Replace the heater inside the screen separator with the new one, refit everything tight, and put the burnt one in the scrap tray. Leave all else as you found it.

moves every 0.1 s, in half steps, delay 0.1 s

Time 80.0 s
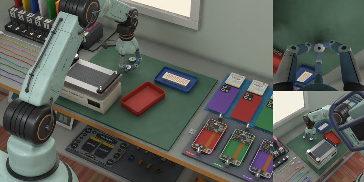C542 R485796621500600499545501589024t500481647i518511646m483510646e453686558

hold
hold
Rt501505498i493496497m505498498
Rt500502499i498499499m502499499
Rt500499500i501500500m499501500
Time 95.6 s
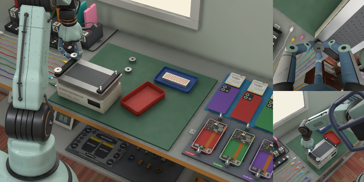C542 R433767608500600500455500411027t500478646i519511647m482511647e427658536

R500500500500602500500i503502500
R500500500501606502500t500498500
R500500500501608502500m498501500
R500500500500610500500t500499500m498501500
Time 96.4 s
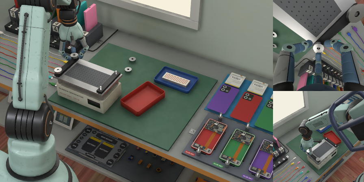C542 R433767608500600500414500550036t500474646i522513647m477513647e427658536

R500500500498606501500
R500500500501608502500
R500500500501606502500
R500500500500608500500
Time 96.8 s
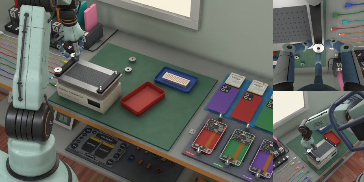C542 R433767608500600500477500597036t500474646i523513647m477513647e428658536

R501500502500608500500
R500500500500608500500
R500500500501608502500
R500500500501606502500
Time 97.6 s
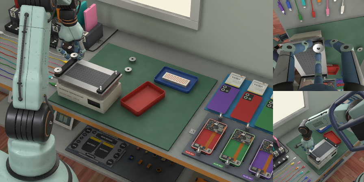C542 R433767608500600500599500516036t500474646i523513647m477513647e428658536

R500500500500606500500
R500500500500588500500
R500500500500568500500
R500500500500540500500
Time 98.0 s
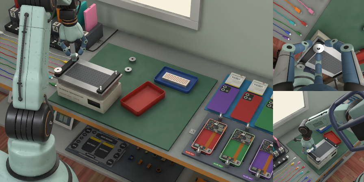C542 R433767608500600500587500450036t500474646i523513647m477513647e428658536

hold
hold
hold
Rt500505500i495498500m504498500
R500500500500498500500
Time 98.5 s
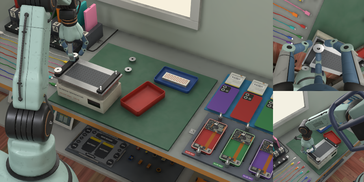C542 R433767608500600500584500445035t500475646i522513647m478513647e427658536

R500500500500494500500m504498500
R500500500500488500500t500505500i495497500m505497500
R500500500500472500500
R500500500500452500500t500499500i500499500m502499500
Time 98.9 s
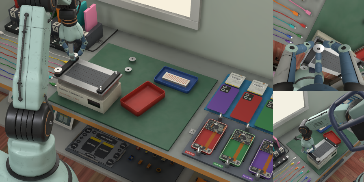C542 R433767608500600500589500455026t500479647i518511647m481510647e427658536

R500500500500424500500t500504498i494496497m507497497
R500500500500402500500t500510495i488493493m513493493
R500500500499392498500t500513494i485491491m516492491
R500500500499394498500t500513494i484490491m517493491
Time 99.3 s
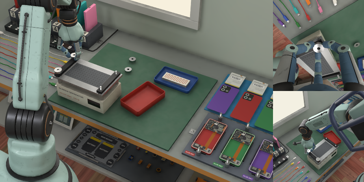C542 R433767608500600500598500522023t500480646i517510646m482508646e427658536

R500498500500392500500
R501498502500390500500i485490492m517494492
R501498502500394500500
R501498502500392500500m518495492
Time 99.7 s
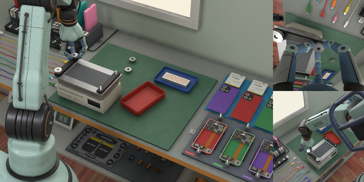C542 R433767608500600500551500586023t500481646i516510646m482508646e428658536

R501498502500392500500
R498498501502392499500
R498498501501392497500
R499498503499394498500
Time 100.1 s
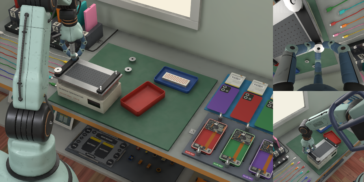C542 R433767608500600500471500596023t500481646i517510646m482508646e427658536

R499498503500392500500
R498498501500390500500
R498498501499392498500
R498498501499392498500
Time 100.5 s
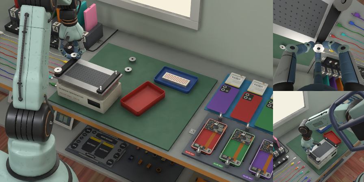C542 R433767608500600499410500543023t500481646i517510646m483508646e427658536

R498498501500394500500
R498498501500392500500t500512495i485489491m518496491
R498498501500390500500
R497498499500392500500
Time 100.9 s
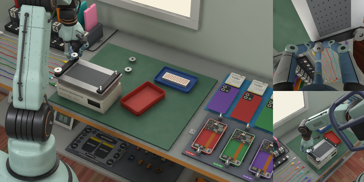C542 R433767609500600500407500464023t500481646i518509646m484509646e427658536

R499498498502392499500
R499498498502394499500
R499498498500410500500i483491491m516494492
R500498500500430500500
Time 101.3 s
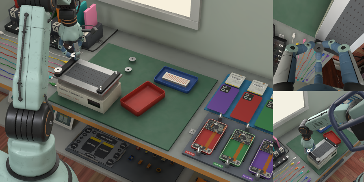C542 R433767608500600500458500409023t500481646i518509646m484509646e427658536

R500498500500462500500
Rt500507497i488493495m511497495
R500498500500498500500
Ri488493494
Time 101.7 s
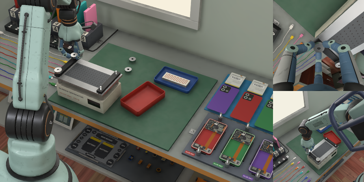C542 R433767609500600500474500403023t500481646i518510647m483510646e427658536

Rt500506497i491495495m509498496
R502500499500502500500t500502499i497498499m503499499
R500500500500506500500t500499500i501500500m499500500
R499500498500528500500t500497500i503501500m498501500
R499500498500556500500t500495500i504502500m496502500
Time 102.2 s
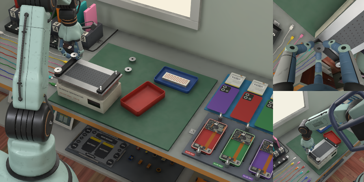C542 R433767608500600500465500406027t500479646i520510647m482510646e427658536

R500500500500582500500t500494500i504503500m495503500
R500500500501598502500t500496500
R500500500501606502500i501502500
R500500500500608500500i500501500
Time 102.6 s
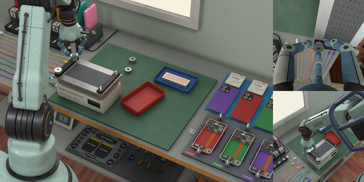C542 R433767608500600500413500452037t500473646i523513647m477513647e427658536

R500500500500608500500
R500500500501608502500
R500500500501610502500
R500500500498608501500
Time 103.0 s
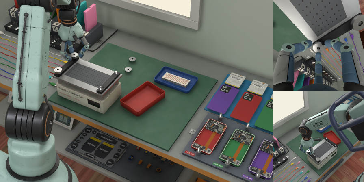C542 R433767608500600501405500531037t500473646i523513647m477513647e427658536

R500500500498608501500
R500500500501608502500
R500500500501608502500
R500500500500608500500
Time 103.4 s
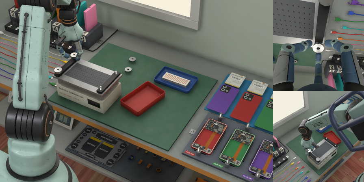C542 R433767608500600500458500591037t500473646i523513647m477513647e427658536

R501500502500606500500
R500500500501608502500
R500500500501610502500
R500500500500610500500
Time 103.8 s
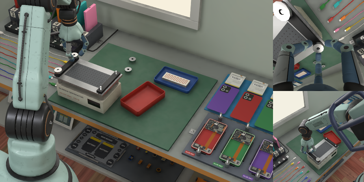C542 R433767608500600500538500592037t500473646i523513647m477513647e427658536

R500500500500606500500
R500500500501606502500
R500500500501608502500
R500500500500610500500
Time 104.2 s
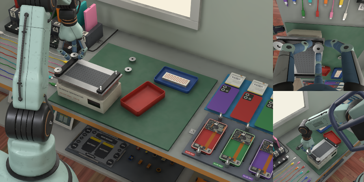C542 R433767608500600500594500535037t500473646i523513647m477513647e427658536

R500500500500606500500
R500500500501604502500
R500500500501588502500
R500500500500570500500
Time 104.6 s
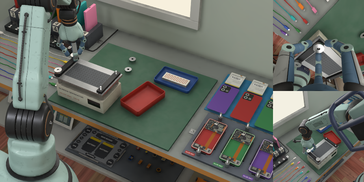C542 R433767608500600500592501461037t500473646i523513647m477513647e427658536

R500500500500540500500
hold
hold
R500500500500498500500t500504500i495497500m504498500
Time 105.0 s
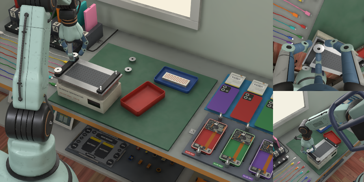C542 R433767608500600500583500445037t500473646i523513647m477513647e427658536

R500500500500496500500
R500500500500494500500t500504500m504498500
R502500499500488500500t500504501i495497500m504497500
R500500500500472500500t500504500i499499499m504497500
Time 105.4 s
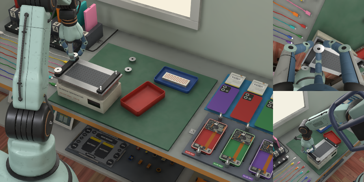C542 R433767608500600500586500449028t500478646i519511647m481511647e428658536

R500500500499452498500t500504500m504497500
R500500500499426498500t500503499i495497498m504498498
R500500500500404500500t500507497i489494496m510496495
R500500500500394500500t500510495i486492494m514495493
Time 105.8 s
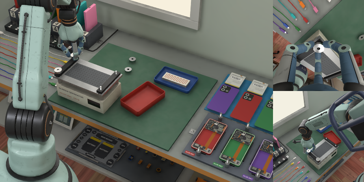C542 R433767608500600500600500502025t500480647i517510647m481509647e427658536

R500500500500394500500t500511495i485491493m516494493
R500500500500392500500t500512495i484490492m517494492
R502498499499392498500t500512494i484490491m518493491
R501498502499392498500m518494491
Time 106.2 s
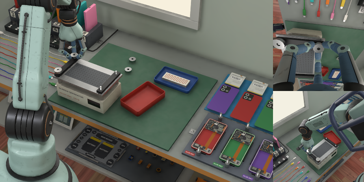C542 R433767608500600500568500574023t500480646i517510647m482508646e427658536

R501500502500392500500
R501498502500392500500
R501498502500392500500
R501500502500390500500
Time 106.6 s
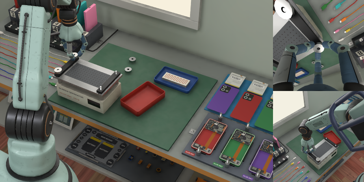C542 R433767608500600500491500600023t500480646i516509646m482508646e428658536

R500498500501392497500
R500498500501394497500
R499500503500392500500
R499498503500392500500
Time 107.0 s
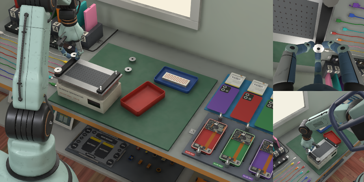C542 R433767608500600500421500561023t500480646i517509646m482508646e428658536

R498498501499392498500
R498500501499390498500
R498498501500392500500i484491492m518496492
R498498501500392500500
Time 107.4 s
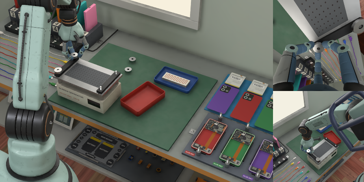C542 R433767608500600500401500483023t500480646i517509646m483508646e427658536

R498496501502394499500
R500496500502392499500
R500496500500394500500i482493491m516492492
R500498500499410498500
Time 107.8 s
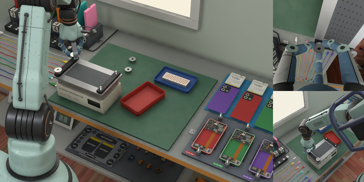C542 R433766608500600500444500417023t500481645i519508647m485512646e427658536

R500498500499430498500i481494491m515490492
R499498498500460500500
Ri480494490m515490491
R500500500
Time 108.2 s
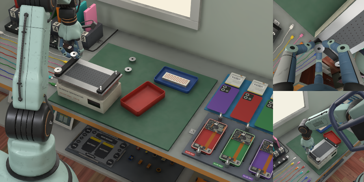C542 R433766608500600500475500403023t500481645i518508647m484511646e427658535

hold
R500496500t500510496i482494492m515492492
R500482500t500508497i485495493m514493493
R502470504500504500500t500507498i486496494m512494494
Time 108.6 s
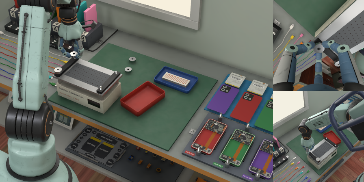C542 R433764608500600500474500403023t500481646i517509647m483510646e427657535

R511470512500524500500t500506498i487496495
R522476524500548500500i488497495m511495495
R533486535500576500500t500504498i490498496m509496496
R539494542500598500500t500505498m510496496
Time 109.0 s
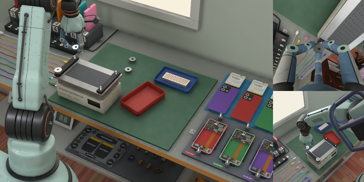C542 R438759613500600500442500419024t500481646i517510647m482510647e428659537

R547496552500608500500i489497495
R554498557500610500500
R554510557501610502500
R550526554503610501500i490496496
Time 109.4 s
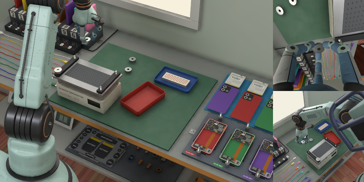C542 R449759625500600499401500488024t500481646i516511647m482510647e433666547

R545542548502612499500
R539554542500610500500
R534562536500604500500
R532570533502596499500
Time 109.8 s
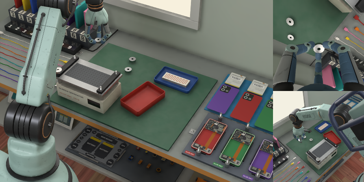C542 R458770635500600499424500565024t500481646i517511647m482510647e438678557

R530574534502570499500
R530576534502540499500
R529576532
R526574527
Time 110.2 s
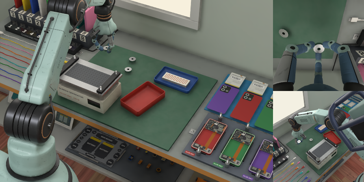C542 R464787643500600500451500587024t500481646i517511647m482510647e442692566

R515562515500500500500
R505544504
R500522500t500503499i492497497m509497496
Rt500502499i493497497m508498496
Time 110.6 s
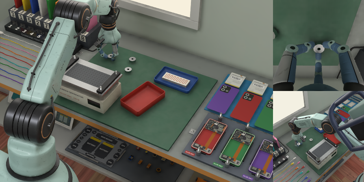C542 R466797645500600500451500587024t500481646i516511647m482510647e444699570

Rm509497496
R500504500500500500500t500503499i491497497m510497496
Ri493497497m508497497
R499502498t500501499i498499499m503499499
Rt500499500i501501500m499501500
Rt500497500i503502500m497502500
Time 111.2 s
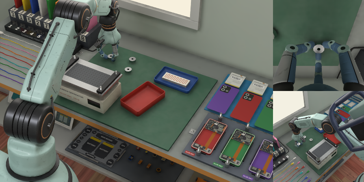C542 R466797645500600500451500587025t500480646i517510647m481510646e444699569

Rt500495500i504503500m496503500
Rt500493500i508504500m494504500
Rt500493500i509505500m494504500
Rt500494501i508504501m494504501
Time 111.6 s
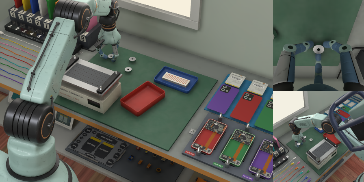C542 R466797645500600500451500587035t500474646i521513646m477513646e444699569

R500498500t500496501i506503501
R500484500
R498466496500502500500t500503499i496497499m505497499
R489444488500512500500t500508498i490494497m510494497
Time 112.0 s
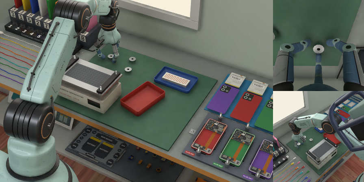C542 R466795644500600500451500587047t500470647i527516647m473516647e443696568

R481426478500528500500t500502500i497498500m503498500
R474418469500560500500t500502500i498499500m502498500
R471416464501588502500t500497501i503502501m497502501
R470418462501602502500i502501501
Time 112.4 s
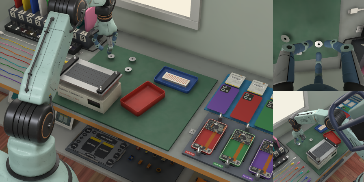C542 R461779639500600500483500599035t500474646i522513646m478513646e439682560

R469420460498608501500
R462426455498610501500
R455440447499608503500
R448460435499610503500
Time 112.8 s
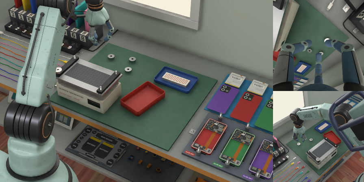C542 R454762629501600500560499580039t500472646i524514647m476514646e434668548

R442478427499612503500
R439492426501612502500
R439500426499610503500
R441504425499610503500
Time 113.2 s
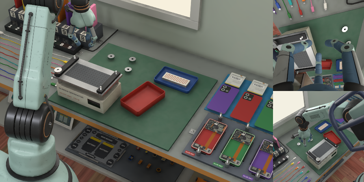C542 R441758613500600501600500508039t500472646i524514647m476514646e429657534

R442504427498610501500
R438504424498612501500
R440504428499608503500
R450504438499598503500
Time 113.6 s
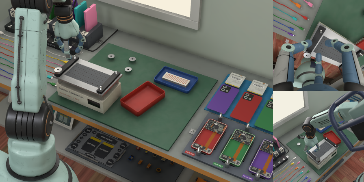C542 R428759597500600501573500432039t500472646i524514647m476514646e425651521

R461504450498586501500
R473508467498554501500
R483512482500524500500
R493510492500510500500
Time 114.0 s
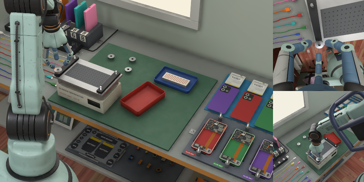C542 R420761587500600500529500404039t500472646i524514647m476514646e424649516

hold
R500500500
hold
R500502500
R502514499
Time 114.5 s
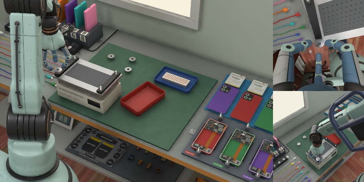C542 R420761586501600500527500404039t500472646i524514647m476514646e424649516

R505524497
R504528498
R502526499501502502500
R500516500
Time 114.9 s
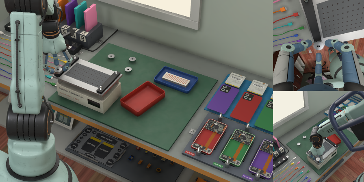C542 R420767586500600500527500404039t500472646i524514647m476514646e424650519

R500504500500500500500
hold
hold
Rt500505500i496497500m503498500
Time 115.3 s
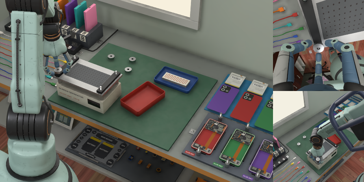C542 R420768586500600500526500404039t500472646i524514647m476514646e424650519

R500500500500498500500
R500500500500496500500t500505500i495497500m503498500
R500500500500494500500t500505500i495498500m504498500
R500500500500488500500t500505500i495498500m503498500
